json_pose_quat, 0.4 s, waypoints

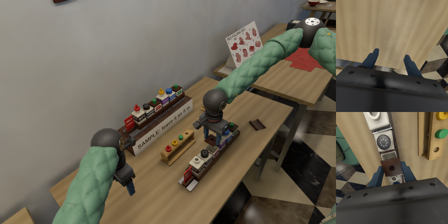R 622 46 127, 0 0 -100, 99 15 0, 48. L 642 455 183, 0 0 -100, -99 -16 0, 70. Camera 216 522 807, 64 -42 -64, -60 -79 -9
{"right": {"position": [0.622, 0.046, 0.127], "rotation": [0.000, 0.652, 0.758, 0.000], "gripper": 0.048}, "left": {"position": [0.642, 0.455, 0.183], "rotation": [0.000, -0.763, 0.646, 0.001], "gripper": 0.070}}

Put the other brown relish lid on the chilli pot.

{"right": {"position": [0.615, 0.050, 0.103], "rotation": [0.001, 0.646, 0.764, 0.000], "gripper": 0.039}, "left": {"rotation": [0.000, -0.763, 0.647, 0.002]}}
